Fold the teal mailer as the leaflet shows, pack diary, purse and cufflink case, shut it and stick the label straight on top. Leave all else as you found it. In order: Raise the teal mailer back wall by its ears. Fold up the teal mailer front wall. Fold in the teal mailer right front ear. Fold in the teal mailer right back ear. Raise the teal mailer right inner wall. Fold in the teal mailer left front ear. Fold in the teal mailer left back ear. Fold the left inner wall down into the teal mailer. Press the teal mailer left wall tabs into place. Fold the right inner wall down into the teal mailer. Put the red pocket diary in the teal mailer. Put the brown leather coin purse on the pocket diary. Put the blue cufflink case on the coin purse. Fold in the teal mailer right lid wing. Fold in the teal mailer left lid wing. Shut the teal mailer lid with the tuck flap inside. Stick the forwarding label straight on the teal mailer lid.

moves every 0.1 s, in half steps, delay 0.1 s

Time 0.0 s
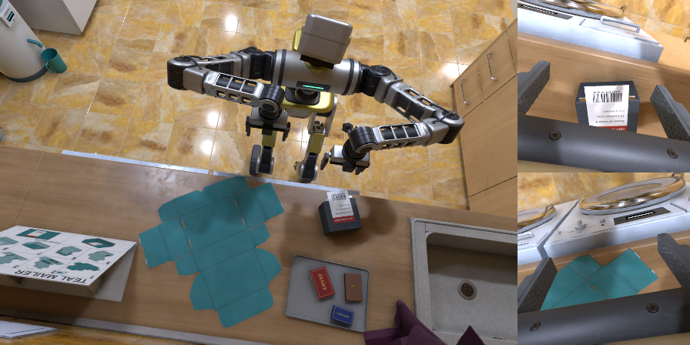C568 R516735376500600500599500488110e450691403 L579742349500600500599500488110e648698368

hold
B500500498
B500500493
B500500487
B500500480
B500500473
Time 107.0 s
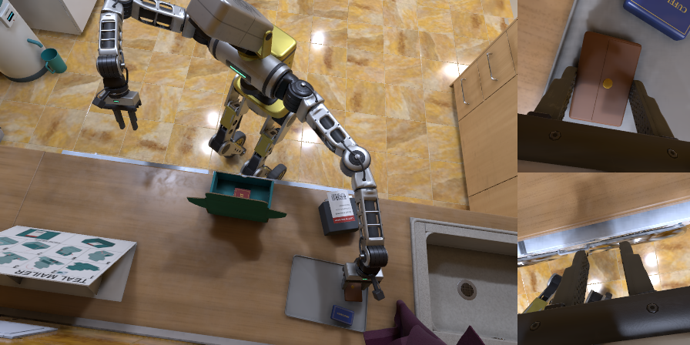C568 R399740383503590457401509511035e389695478 L592777257499593464400500503057e585721348

L500500500500500500490
L500500500500500500490
L500500500500500500490
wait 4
L498452514500502500500
L495408530
L490408555
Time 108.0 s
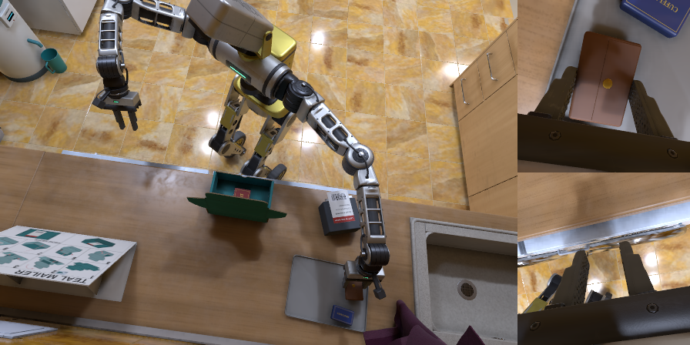C568 R399740382503590457401509511035e389695478 L592770258498593464400500504057e587720349

L483434572
L473450587500502500500
L457458600
L442468605502502501500
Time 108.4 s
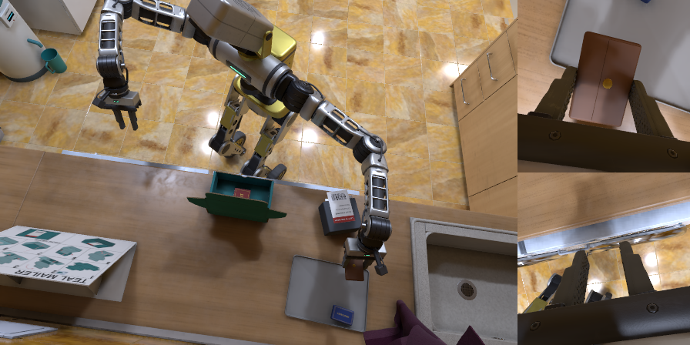C568 R399740382503590457401509511035e389695478 L587756275498593463400500505057e600725361

L432478605
L423486603503504500500e517530533
L417490600e512524526
L413494596e505516515
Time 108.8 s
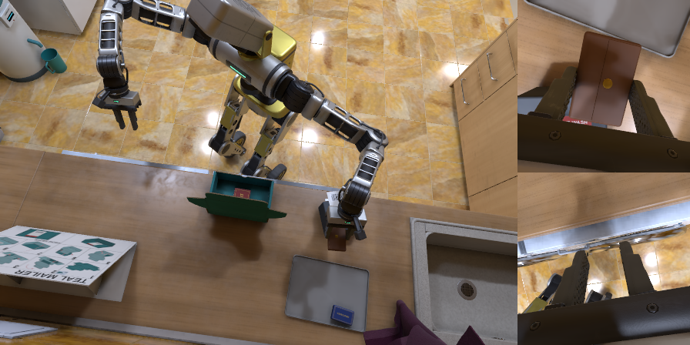C568 R399740383503590457401509511035e389695478 L572752297498593463400501507057e607733371

L410498594503504503500e502508507
L408500590e497498495
L405502587503504500500e491488482
L399502582503504500500e485474466
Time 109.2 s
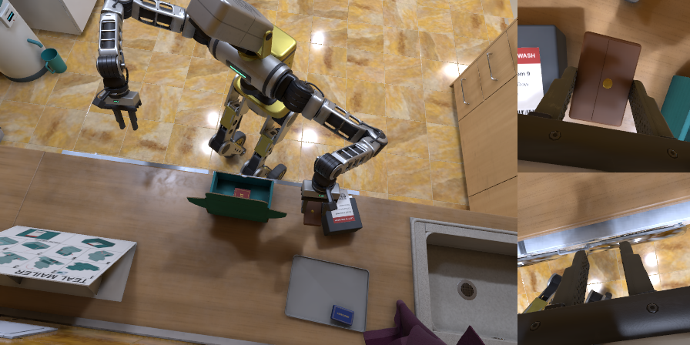C568 R399740383503590457401509511035e389695478 L553751317497593464400500509057e607735373

L394504575502506501500e476462454
L388508560503506500500
L380506542502506501500
L374510521
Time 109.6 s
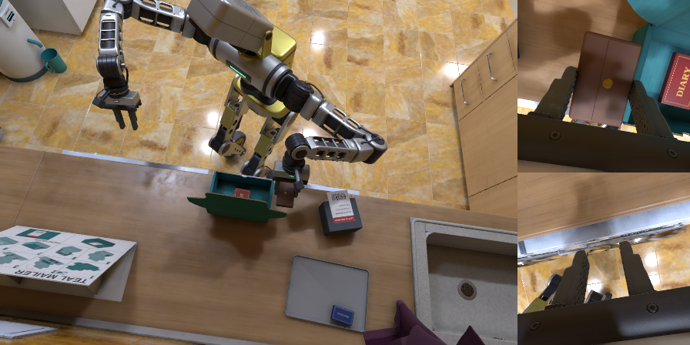C568 R399740383503590457401509511035e389695478 L531752331496593464401501512057e602726363

L372514502502504501500
L378530488
L390552485e399460446
L417566487e422480462
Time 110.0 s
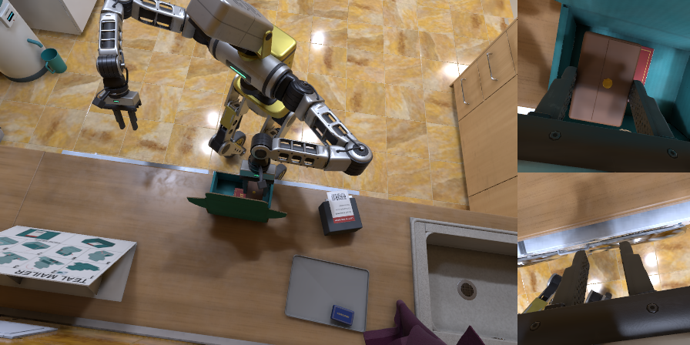C568 R399740383503590457401509511035e389695478 L504756331495593464401500514057e582712347

L451566495
L479556503
L495540503
L499528502
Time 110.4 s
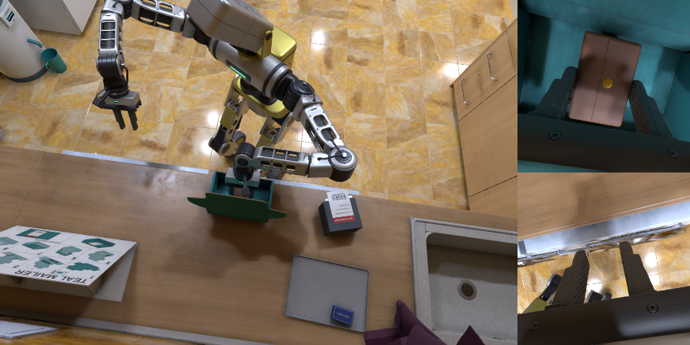C568 R399740383503590457401509511035e389695478 L495769330495593464401500515057e570710341

L500524500
L500516500
L500508500
hold
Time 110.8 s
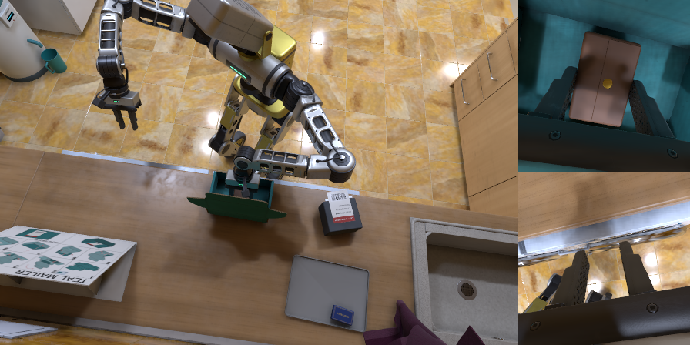C568 R399740383503590457401509511035e389695478 L495773330494593464401500515057e569712340

hold
hold
L500500500500500500517
hold
hold
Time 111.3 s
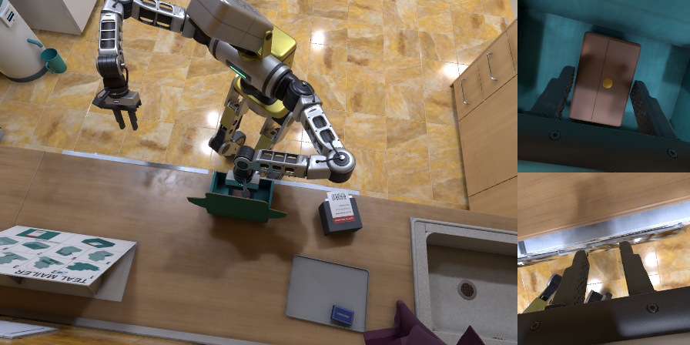C568 R399740383503590457401509511035e389695478 L495773330494593465401500515074e569712340

hold
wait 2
L502446501500500500519
L512396505
L549396513
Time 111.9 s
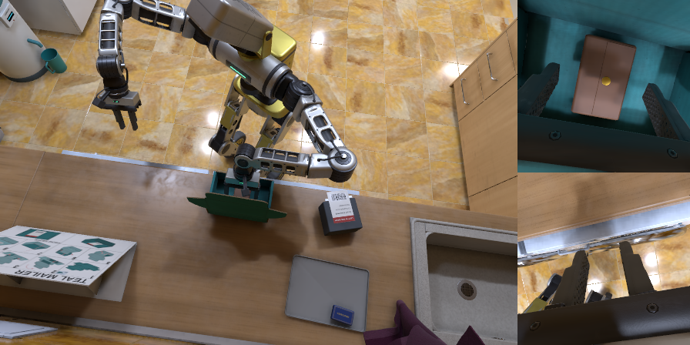C568 R399740382503590457401509511035e389695478 L496766330494593464401499515093e570711341

L591428520
L617458513498502499500
L628478507496502499500
L630488493494502500500
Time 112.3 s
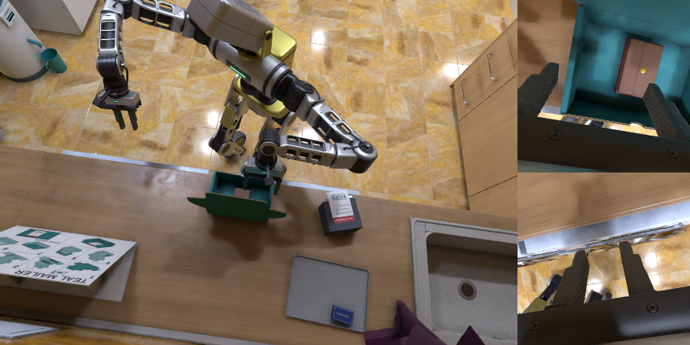C568 R399740383503590457401509511035e389695478 L515752333494593463401500516093e586713349

L630490477492502501500e586592600
L624494456489504501500e564592597
L613498436489504501500e541572582
L600502414487504502500e523550559
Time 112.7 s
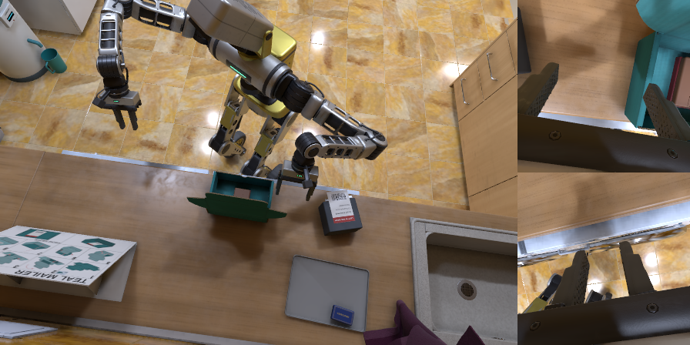C568 R399740383503590457401509511035e389695478 L542750326491590457402499518093e605732370

L584504398485506503500e515532541
L572510388482506503500e504516520
L563514380482506503500e500502503
L555518376483506501500e496492486
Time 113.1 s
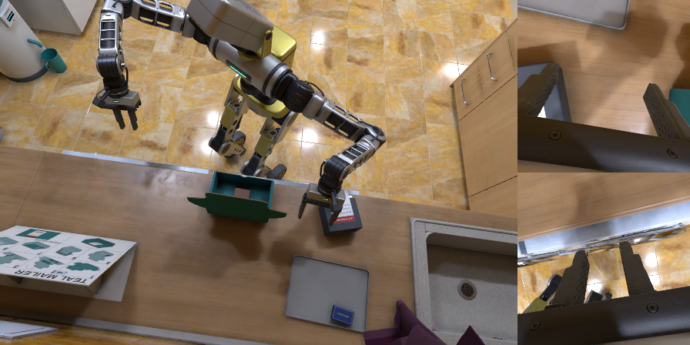C568 R399740383503590457401509511035e389695478 L559751304486585449403498523093e609740379

L548516373483504501500e491482471
L544518372485504503500e484476460
L541518372485504503500
L538520372485506503500
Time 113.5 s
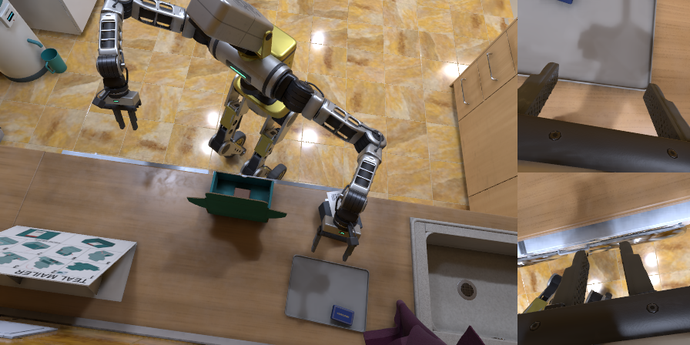C568 R399739383503590457401509511035e389695478 L568755277482579441404498527093e607736373

L537522374485506503500
L533518384486504501500
L530514397489502501500
L527512410489500501500
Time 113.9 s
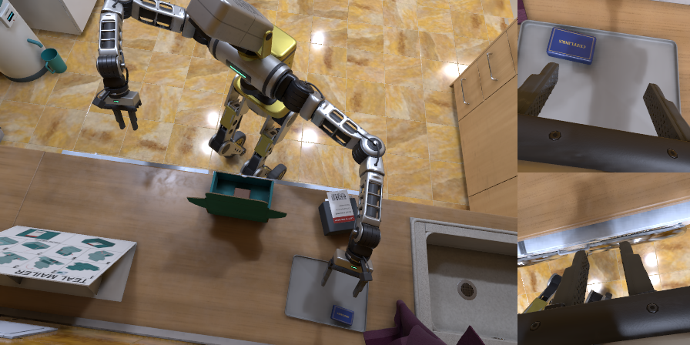C568 R399740383503590457401509511035e389695478 L575759251477573435405499531093e599725360

L524510423489500501500
L518508439
L509504465496500499500
hold
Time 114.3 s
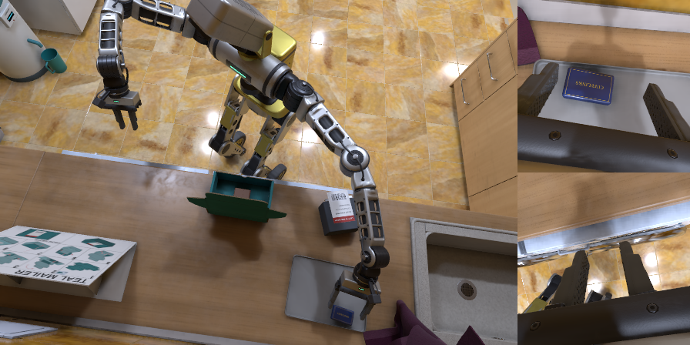C568 R399740383503590457401509511035e389695478 L579761237476569432405499532093e583718347

L503500497
L501500498
hold
L503506500
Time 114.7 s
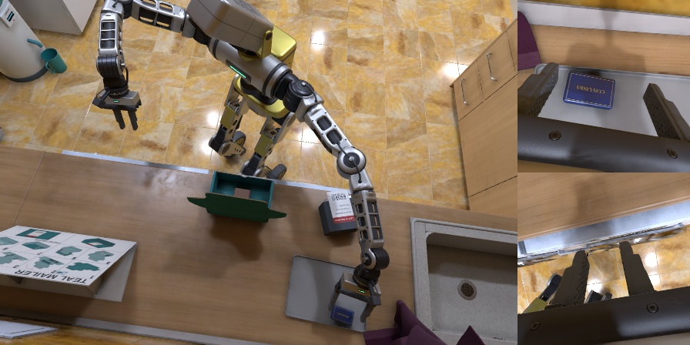C568 R399740383503590457401509511035e389695478 L579761236477569431405500532093e581719345

L508524497
L511544493500498500500
L508556494
L505554497
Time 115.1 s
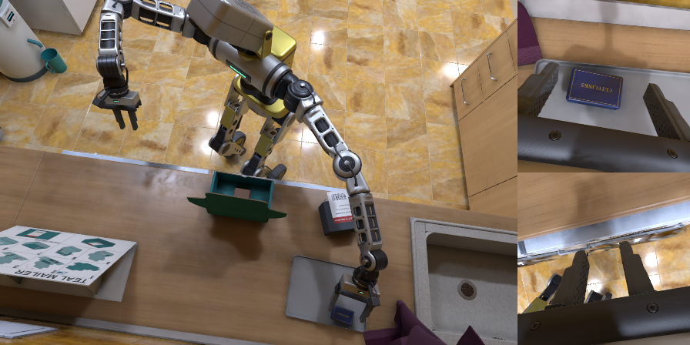C568 R399740383503590457401509511035e389695478 L581768235477568431405500531093e579721344

L501544498
L500530500
L499514502
L502504501
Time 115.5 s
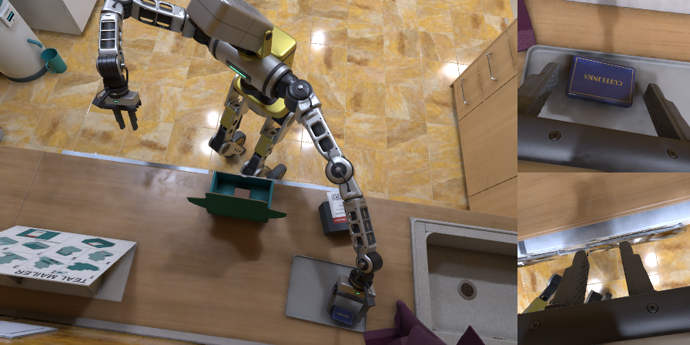C568 R399740383503590457401509511035e389695478 L581776235477568431405500531093e575727342

hold
hold
L498500499500500500460
L500500500500500500460
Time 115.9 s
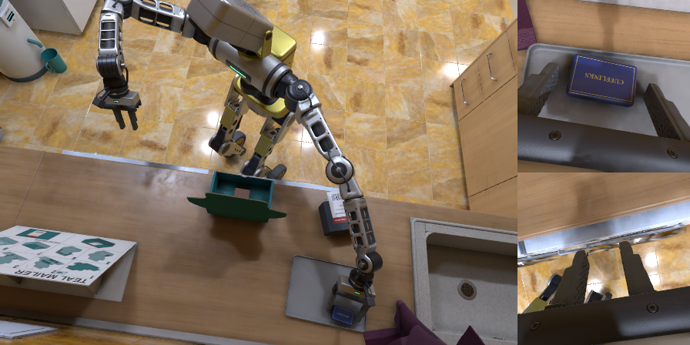C568 R399740383503590457401509511035e389695478 L581776235477568431405500531093e575728342

L499500502500500500460
L500500500500500500490
L500500500500500500490
L500500500500500500490
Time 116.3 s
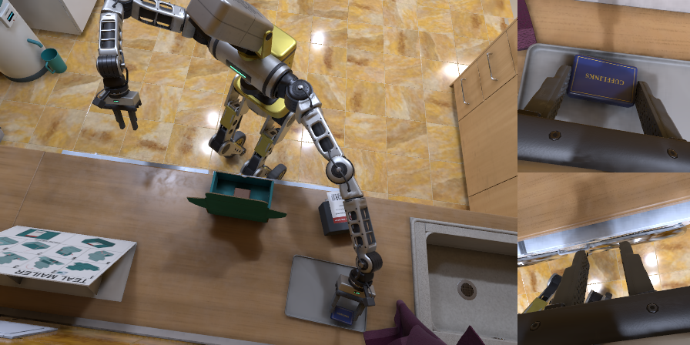C568 R399740383503590457401509511035e389695478 L581776235477568431405500531069e575727342

L500500500
hold
hold
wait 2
L500468513
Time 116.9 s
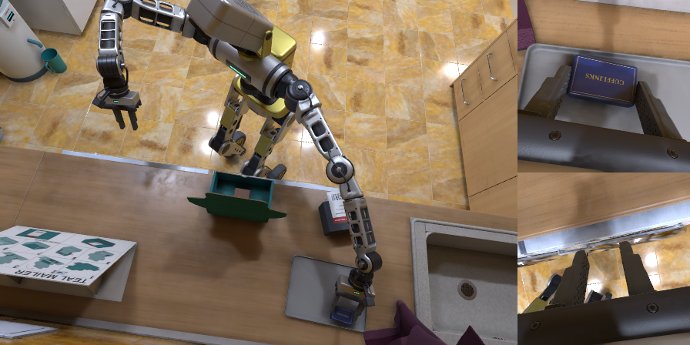C568 R399740383503590457401509511035e389695478 L581776235477568431405500531069e575727342

L496438526503498500500e576458541
L495428540506498500500e578474548
L484440552507500498500
L480452567507500498500
